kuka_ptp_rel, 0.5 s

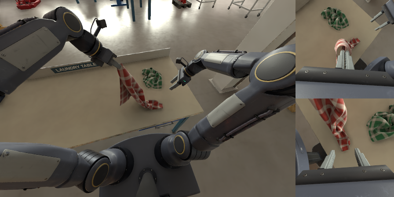R joints 9 11 -9 105 15 60 -89, 421 -254 1076, 13 49 -86, 90 -43 -11, 55. L joints -27 10 -1 88 0 66 -26, 448 49 1256, 24 -44 -87, -77 -63 10, 2. Torso joints 570. Base. Head -12 57. Camera 40 -15 1570, 53 -11 -84, -20 -98 0

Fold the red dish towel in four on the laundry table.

R: PTP_REL {A1 3.06, A2 0.52, A3 2.92, A4 0.92, A5 9.26, A6 1.96, A7 -15.77}
L: PTP_REL {A1 4.88, A2 -3.20, A3 0.80, A4 -8.10, A5 6.25, A6 6.50, A7 -21.64}
L: GRIP(0.0)
